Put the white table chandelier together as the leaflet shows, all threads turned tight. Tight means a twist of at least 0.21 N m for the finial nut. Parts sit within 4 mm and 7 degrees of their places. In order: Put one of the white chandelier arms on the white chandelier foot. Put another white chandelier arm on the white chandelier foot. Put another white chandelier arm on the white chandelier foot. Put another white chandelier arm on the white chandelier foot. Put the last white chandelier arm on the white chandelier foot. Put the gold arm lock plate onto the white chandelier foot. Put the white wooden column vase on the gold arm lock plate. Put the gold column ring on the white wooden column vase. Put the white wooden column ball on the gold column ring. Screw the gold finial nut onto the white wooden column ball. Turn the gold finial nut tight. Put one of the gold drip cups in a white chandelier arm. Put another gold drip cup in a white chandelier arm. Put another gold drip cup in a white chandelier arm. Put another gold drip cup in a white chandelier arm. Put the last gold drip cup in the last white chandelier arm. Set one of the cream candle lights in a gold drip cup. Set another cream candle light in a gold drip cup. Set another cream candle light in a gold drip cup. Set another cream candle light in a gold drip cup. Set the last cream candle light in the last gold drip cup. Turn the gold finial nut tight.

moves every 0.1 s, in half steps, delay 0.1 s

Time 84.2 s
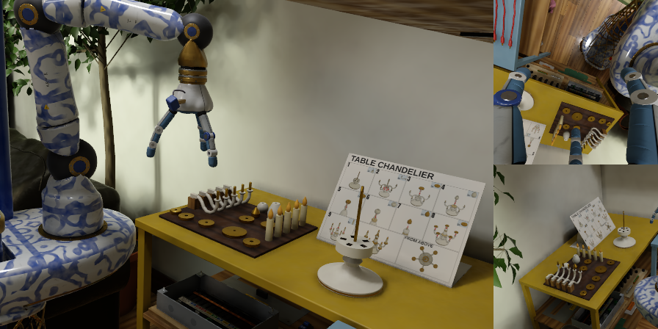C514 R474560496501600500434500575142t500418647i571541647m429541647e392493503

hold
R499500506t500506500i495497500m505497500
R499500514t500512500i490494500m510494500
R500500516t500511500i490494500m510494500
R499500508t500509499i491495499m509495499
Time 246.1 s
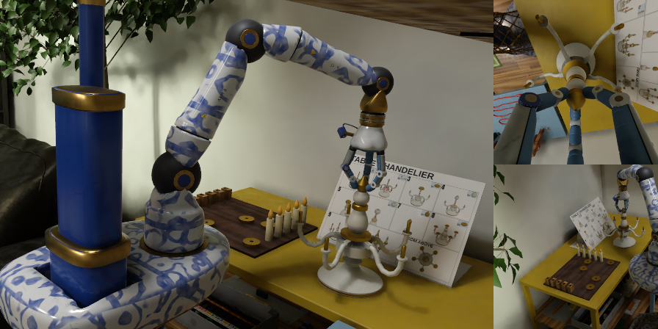C514 R580580529500600500599500489024t500480646i518509646m483509646e500500521

R501502502499612498500
R501502502502612499500
R501502502502612499500
R501502502500612500500
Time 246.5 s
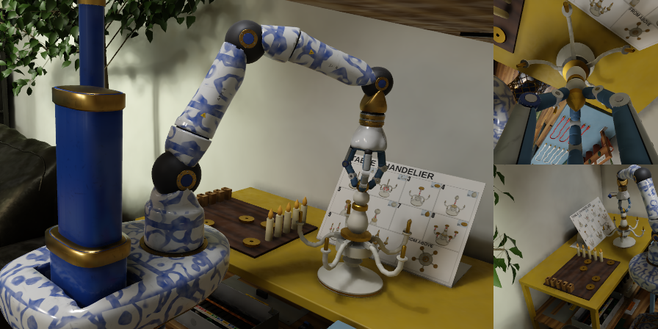C514 R580580529501600500549500413024t500480646i518510646m482509646e499500524

R503502500500612500500
R503502500500612500500
R503504500500614500500
R500504500500614500500e498506530
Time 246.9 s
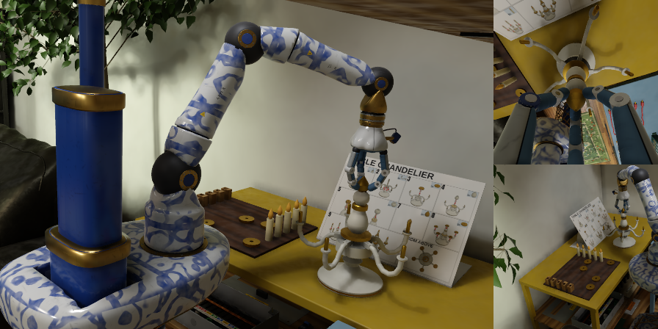C514 R580580529500600500468500405024t500481645i518510646m482509646e500501528

R500502500500612500500
R500504500500612500500
R500502500500602500500
R500502500498588501500
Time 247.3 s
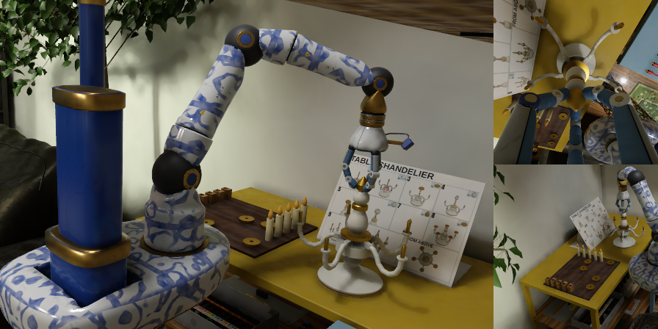C514 R580580529501600500409501459024t500481645i518510646m482510646e499502534

R500504500498562501500
R500502500500528500500
hold
R500502500500500500500
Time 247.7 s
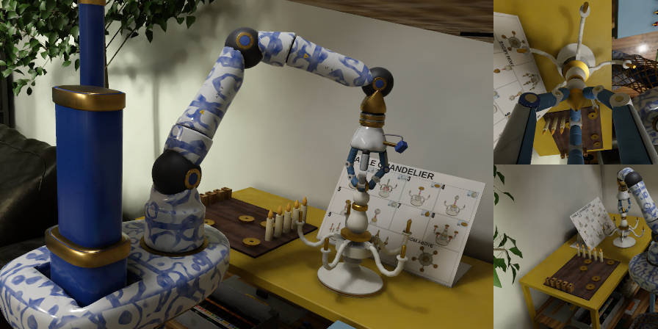C514 R580580529501600500401501486024t500481645i518510646m482510646e499503536

Ri486492494
hold
Rt500506498i493496497m507495497
Rt500499500i499500500m500499500
Ri501500500m499500500
Rt500499500i501501500m499501500
Rt500498500i501501500m499501500
R500502500t500497500i502501500m498501500
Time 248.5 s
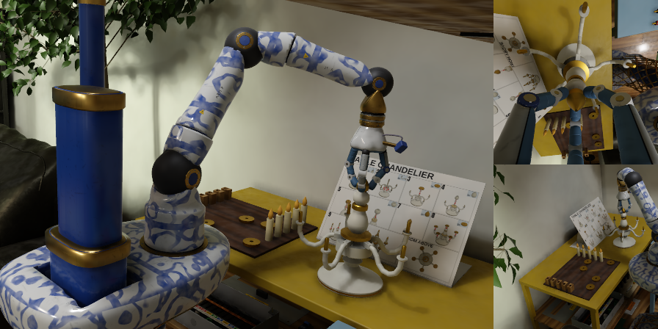C514 R580580529501600500401501486029t500479646i520511646m480510646e499503536

Rm498501500
Rt500498500i502501500m498501500
Rt500498500m498502500
Ri502501500
R500500500500484500500t500498500
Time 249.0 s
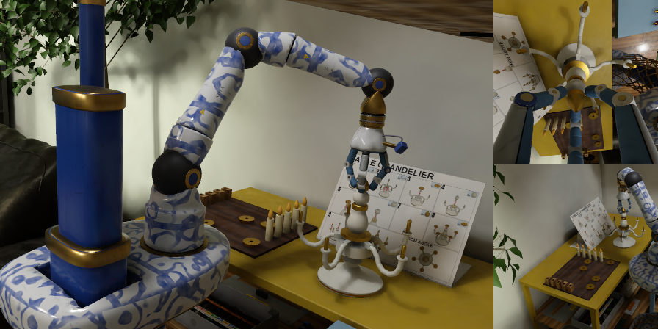C514 R580581529501600500401501486035t500475646i522512646m478513646e499503536

R500500500500454500500i501501500
R500498500500424500500
R500498500500402500500
R500498500500392500500
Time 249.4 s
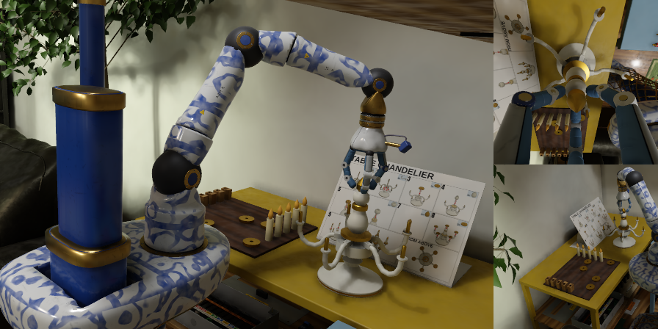C514 R580581529501600500421500438037t500473646i523513646m477513646e499502532

R500498500500390500500
R500498500500388500500
R500500500500388500500
R500500500500388500500
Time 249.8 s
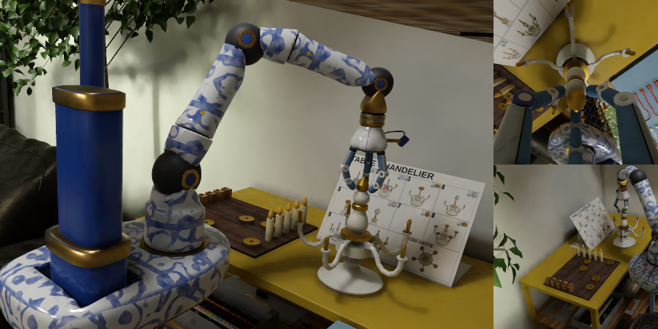C514 R580580529501600500483500402038t500473646i523513646m477513646e499501528

R499498498500388500500
R499498498500388500500
R500500500500390500500
R502500499500390500500
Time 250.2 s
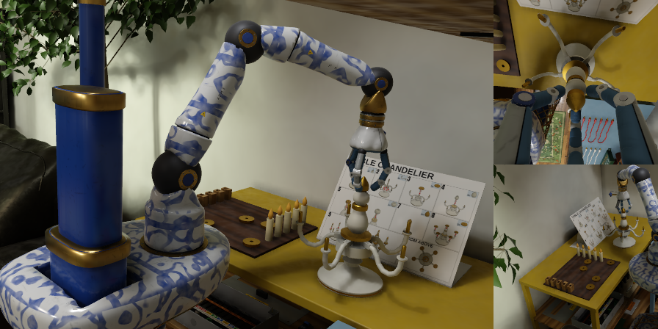C514 R580580529501600500562499421038t500473646i523513646m477513646e499500524

R500498500498388501500
R500498500498388501500
R501500502500388500500
R502500499500388500500
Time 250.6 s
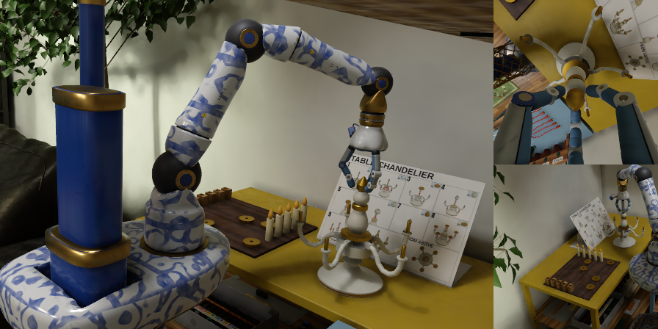C514 R580580529501600500600499504038t500473646i523513646m477513646e500499521

R500498500498388501500
R500498500498388501500
R500500500501388502500
R500500500501388502500
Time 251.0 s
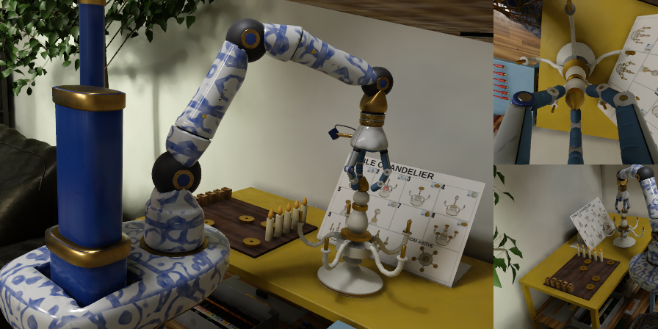C514 R580580529501600500564500577038t500473646i523513646m477513646e501499518

R500498500500390500500
R500498500500390500500
R499500498498388501500
R500500500498388501500
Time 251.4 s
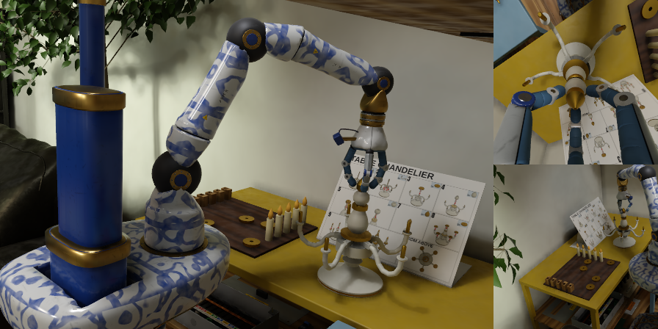C514 R580580529501600500496500600038t500473646i523513646m477513646e501499515

R500500500500388500500
R500498500500388500500
R500498500500388500500
R500500500500396500500
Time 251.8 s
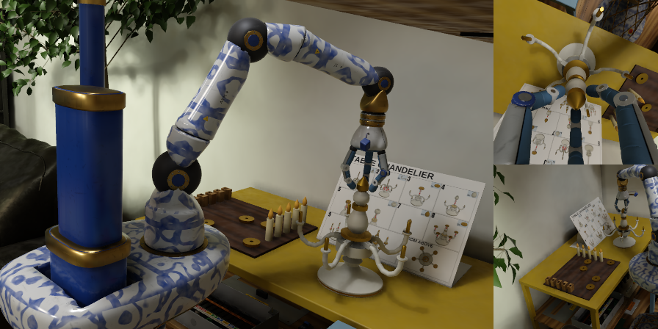C514 R580580529500600500423500563038t500473646i523513646m477513646e502499513

R500500500500412500500
R500500500500440500500t500503500i496498500m503498500
R500500500500472500500
Rt500503500i496498500m503498500
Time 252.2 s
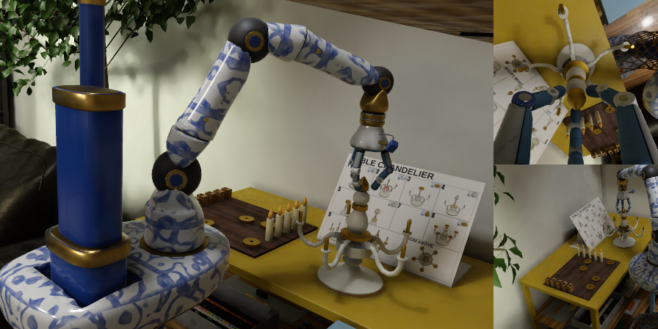C514 R580580529501600500401501513034t500475646i522513646m478512646e502499511

Rt500503500i496498500m504498500
Rt500503501i496498500
Rt500503501i501500500m501500501
Rt500504500i501500499m499501500
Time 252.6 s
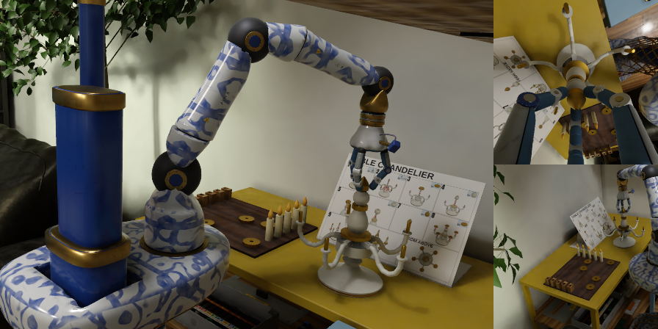C514 R580580529501600500401501512028t500479647i520511647m481511647e502499511

Rt500501499i497498499m502499499
Rt500505497i490494496m509495496
Rt500510495i484491493m514492493
Rt500513495i482490491m517490492
Rt500512495m516491492
R500500500500516500500
R500502500500546500500
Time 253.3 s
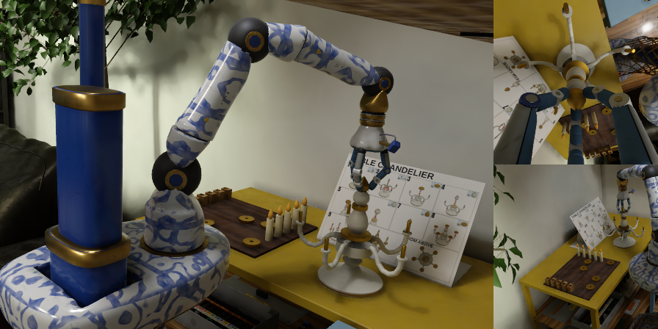C514 R580580529501600500401501513024t500481646i518510646m483510646e502499511

R500504500500576500500
R500504500500596500500
R498504501500608500500
R500504503500612500500
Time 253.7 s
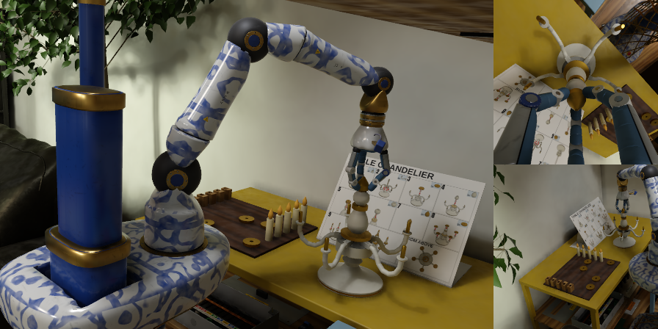C514 R580580529501600500433501574024t500481646i518510646m483511646e501499513

R501504502500612500500
R501504502500612500500
R501504502502614499500
R500504503502614499500
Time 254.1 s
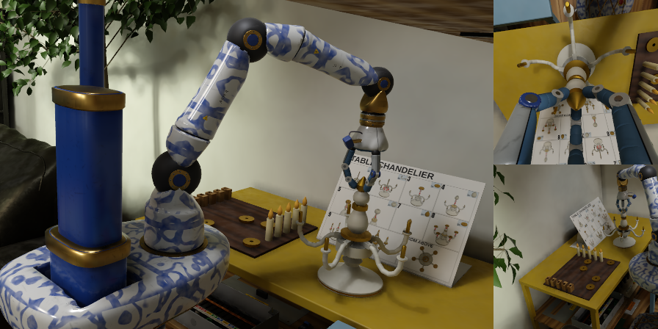C514 R580580529501600500511500599024t500480646i519509646m483511646e501499516

R500504503500612500500i482493492
R501504502500612500500
R501504502500612500500
R501504502502612499500
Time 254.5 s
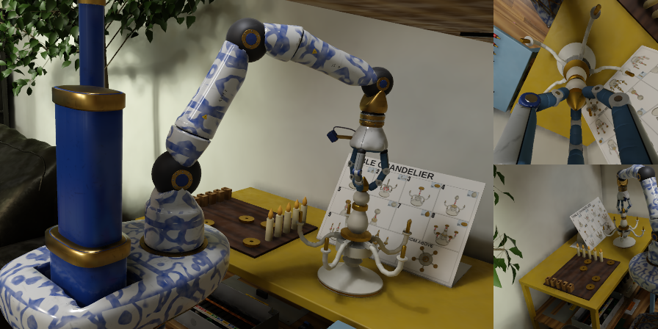C514 R580580529501600500575500567024t500480646i518509646m483510646e500499518

R501504502502612499500
R501504502502614499500
R501504502500614500500
R501504502500612500500
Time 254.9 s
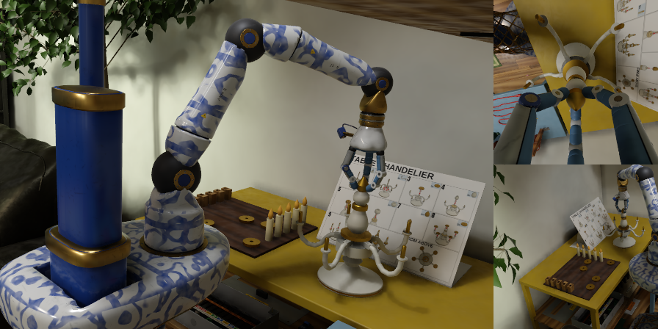C514 R580580529501600500599499489024t500480646i518509646m483510646e500499521

R501504502500612500500
R501504502500612500500
R503504500500612500500
R503504500500612500500
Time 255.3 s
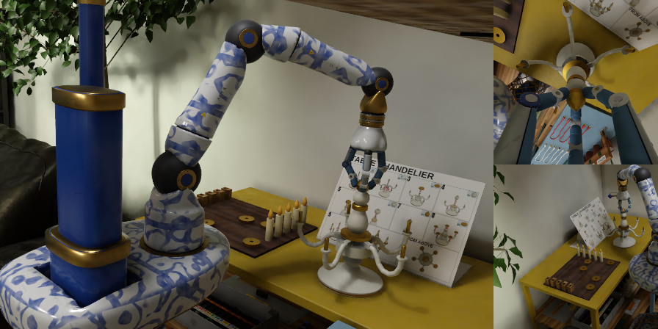C514 R580580529500600500558500419024t500480646i518510646m483510646e500500524

R501504502500614500500
R501504502499614498500
R500504500499612498500i483493492m515490492
R500504500500612500500
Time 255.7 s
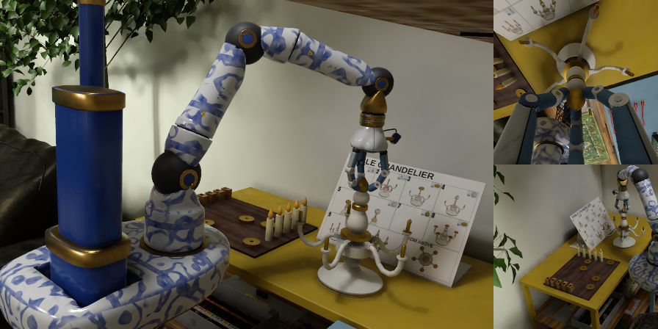C514 R580580529501600500468500405024t500480646i518510646m483510646e499501528

R502504499500612500500e500510528
R500504500500614500500
R500504500500606500500
R500504500500590500500
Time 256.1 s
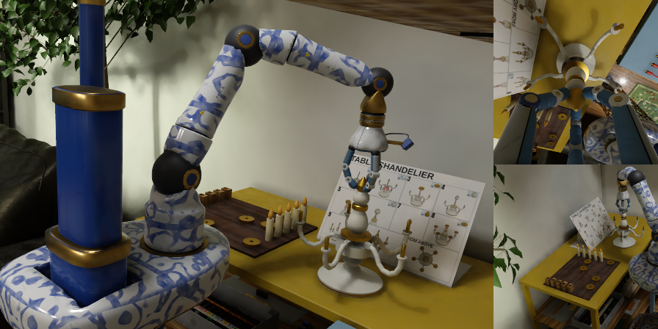C514 R580580529501600500413501451024t500480646i518510646m482510646e499502533

R500504500500562500500
R500504500500528500500
hold
hold
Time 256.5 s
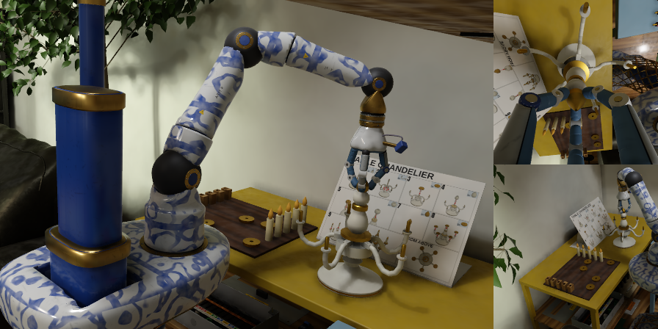C514 R580580529501600500401501486025t500480646i518510646m482510646e499503535

Rt500509496i487494494m512493494
Rt500503499i495498499m504497499
Rt500499500i501500500m499500500
Rt500499500i501501500m499501500
Rt500498500i501501500m499501500
Rt500498500i502501500m498501500
Rt500496500i503502500m497502500
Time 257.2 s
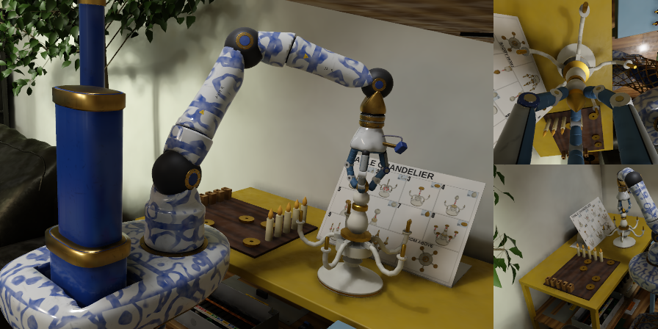C514 R580581529501600500401501486029t500478646i520511647m480512647e499503535

Rt500497500
Ri502501500m498501500
Rt500498500
R500500500500496500500
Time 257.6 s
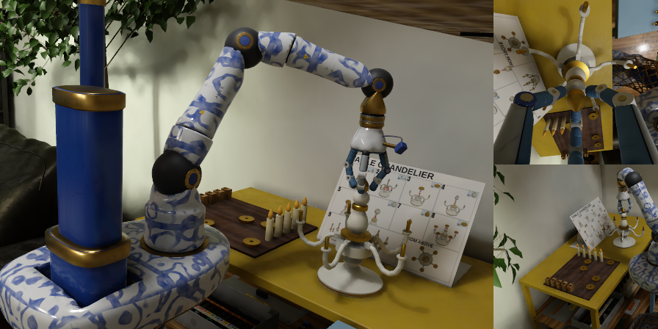C514 R580581529501600500401501485036t500474646i522513647m478513647e499503536

R500500500500470500500m499500500
R500498500500440500500
R500498500500416500500
R500498500500404500500
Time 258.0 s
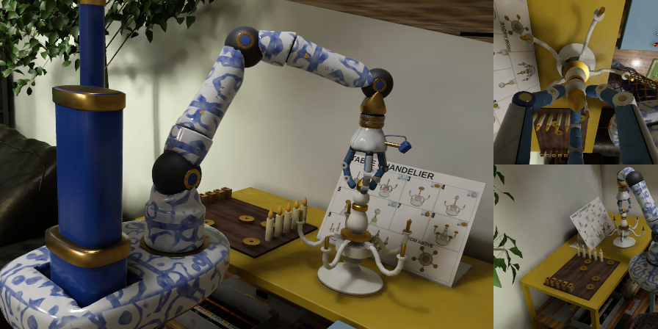C514 R580581529501600500415501448037t500473646i523513647m477513647e499502533

R500500500500398500500
R500498500500398500500
R500498500500398500500
R500498500500398500500
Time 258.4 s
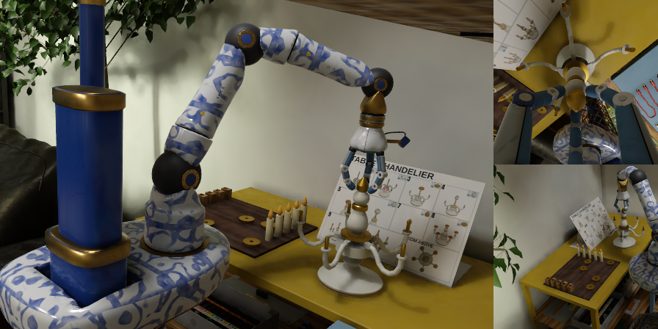C514 R580581529501600500474500403037t500473646i523513647m477513647e499501528

R500500500500398500500
R500500500500398500500
R500498500498398501500
R500498500500398500500
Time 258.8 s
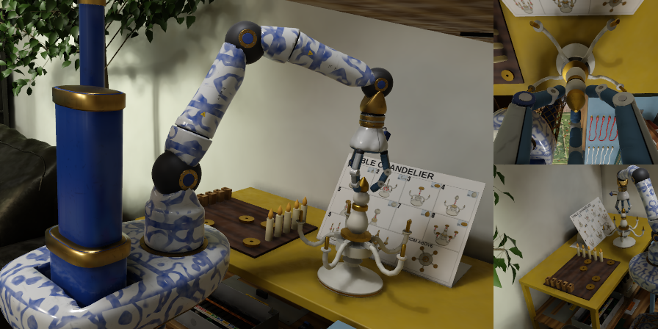C514 R580580529501600500557499418037t500473646i523513647m477513647e500500525

R500500500500398500500
R500498500500398500500
R500498500500398500500
R500500500500398500500
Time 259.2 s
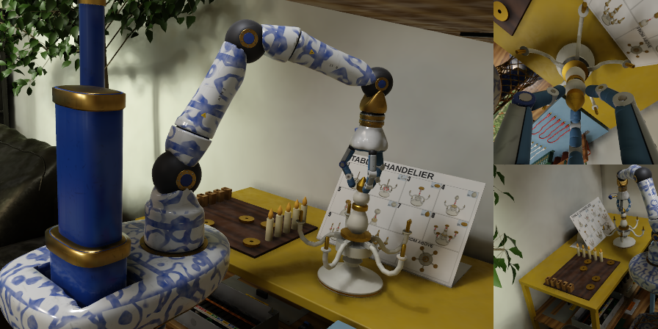C514 R580580529501600500598499480037t500473646i523513647m477513647e500499521

R500500497498398501500
R500498500498400501500
R500498500500408500500
R500498500500424500500t500502500i497498500m503499500
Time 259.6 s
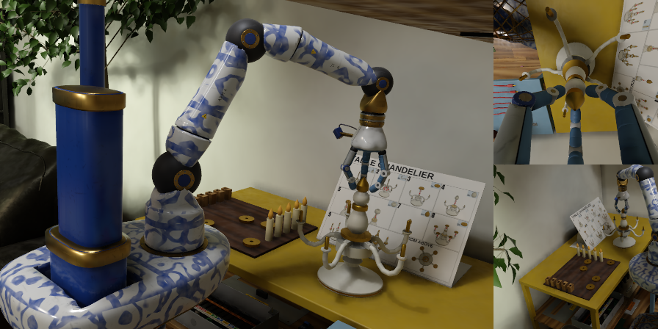C514 R580580529501600500590499543037t500473646i523513647m477513647e500499519

R500500500500456500500t500504500i495497500m505498500
hold
Rt500504501i495497500m504497500
Rt500504500i495497500m504497500
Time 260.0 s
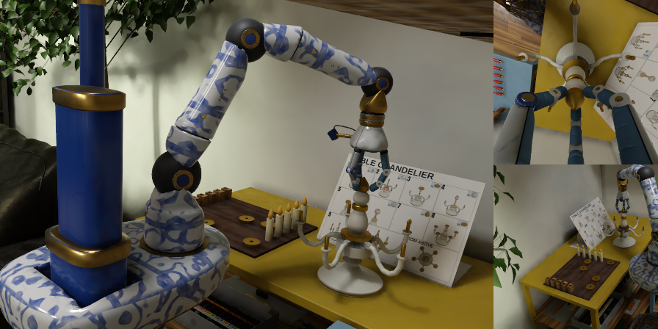C514 R580580529501600500580499560027t500477647i518510648m482511647e500499518

Rt500499500i499500500m505497500
Rt500505498i493496496m506496497
Rt500514494i483490490m516491491
Rt500517492i479488487m519489488
Rt500516493i480489489
R500498500500504500500t500515493
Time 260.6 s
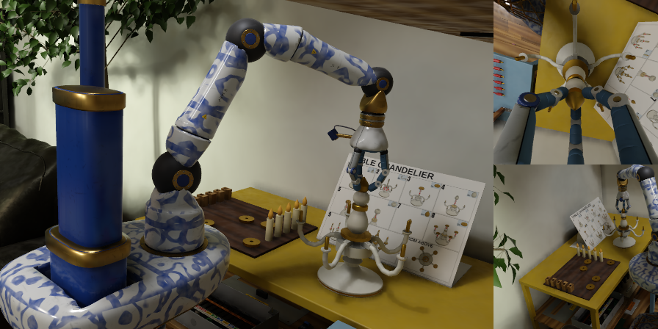C514 R580580529501600500580499560024t500479646i517510646m484510646e500499518

R500502500500530500500i481488489
R500504500500560500500
R500504500500584500500
R500504500500598500500t500517492i478487487m519488488
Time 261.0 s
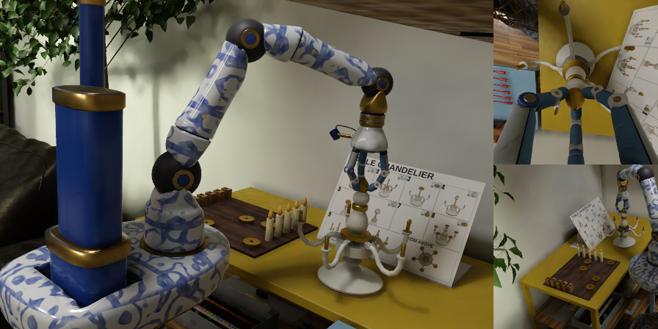C514 R580581529501600500597499524024t500479646i517509646m484510646e500499520

R498504501500602500500t500519491i475486485m521486486
R498504501500604500500t500521490i473485483m524485484
R498506501500604500500
R500506503500604500500
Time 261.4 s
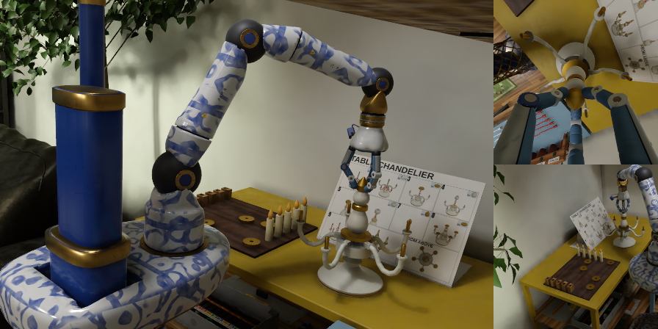C514 R580581529501600500591499458023t500479646i517510646m484510646e500500522

R500506503502604499500i473484482
R501506502500602500500
R501506502500592500500
R501506502500580500500
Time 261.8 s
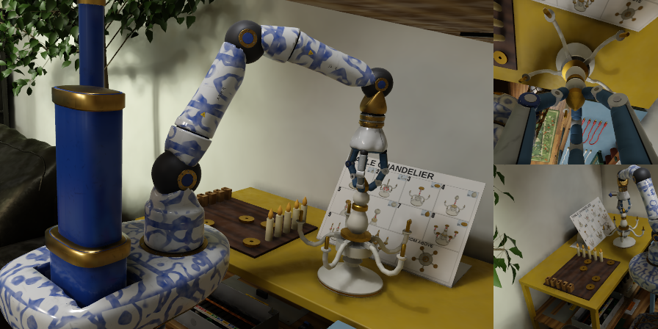C514 R580581529500600500538500407023t500479646i517509646m485511646e500500525

R501506502500568500500i473486483m522482484
R503506503500560500500
R503506503500552500500i471489483m520480485
R503506503500544500500
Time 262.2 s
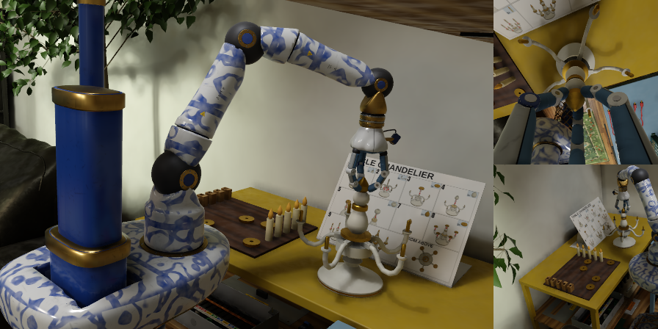C514 R580581529501600500490500401023t500480646i518507646m486513646e500501527

R503506503500538500500i471490483m520479484
R501506502500534500500
R501506502500532500500
R503506503500530500500i470491483m519478484
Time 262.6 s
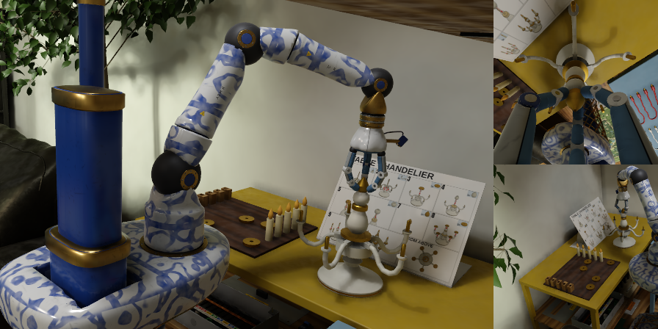C514 R580581529501600500461500408023t500480646i518507646m486513646e499501529

R503506503500528500500
R503506503500526500500
R501506502500522500500t501520490i470492483m519476484
R501506502500518500500
